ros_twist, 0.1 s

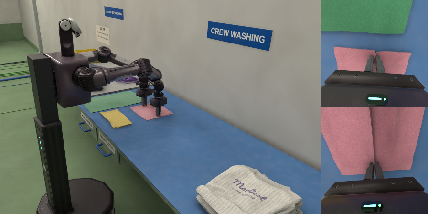R 584 -168 835, 0 0 -100, 100 -9 0, 6. L 605 35 836, 1 -1 -100, 100 -9 1, 8. Base. Camera -479 -1546 1629, 57 72 -39, 79 -61 2

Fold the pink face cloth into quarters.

right_twist: {linear: {x: 0.005, y: -0.001, z: 0.066}, angular: {x: 0.00, y: 0.00, z: 0.00}}
right_gripper: {position: 0.007}
left_twist: {linear: {x: 0.005, y: -0.002, z: 0.067}, angular: {x: 0.00, y: 0.00, z: 0.00}}
left_gripper: {position: 0.008}
cmd_vel: {linear: {x: 0.000, y: 0.000}, angular: {z: 0.00}}
